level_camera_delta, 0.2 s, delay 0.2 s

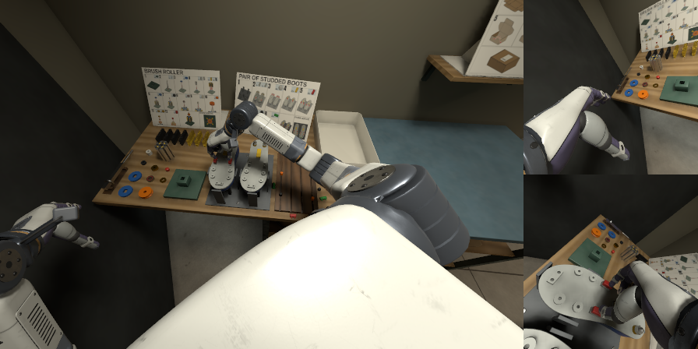R -162 526 466, -1 100 1, -99 -1 12, 26, tips 15 18 124, 14 75 126, 7 44 74, -10 40 66, -22 39 60. L -437 419 147, -5 98 20, 69 18 -70, 96, tips 15 12 123, 21 -106 124, 4 -106 125, -13 -107 122, -28 -104 102. Base. Head -40 54. Camera 673, 0 81 59, 100 0 0

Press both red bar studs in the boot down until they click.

R501514500499500499499t500501500i501499499m500500500r500500499l500500500 L499501502500500500500 B500500500
